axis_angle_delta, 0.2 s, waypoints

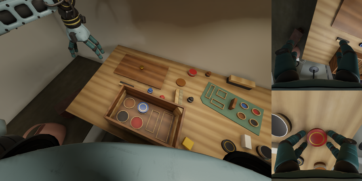R 78 -508 816, 1 0 -100, -99 13 -1, 56, tips 19 -36 131, 19 36 131, -19 36 131, -19 -36 131. L 512 269 996, 0 0 -100, 0 -100 0, 112, tips 19 66 131, 19 -66 131, -19 -66 131, -19 66 131. Base. Camera 118 5 1348, 50 4 -87, 8 -100 0

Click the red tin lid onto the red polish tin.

right position: 0.0 0.1 -0.2; rotation: -0.19 0.73 -0.65 0.1; gripper: 5.6; index: 0.0 0.1 0.0; middle: 0.0 0.1 0.0; ring: 0.0 0.0 0.0
left position: 0.0 0.0 0.0
base: 0.0 0.0 0.0
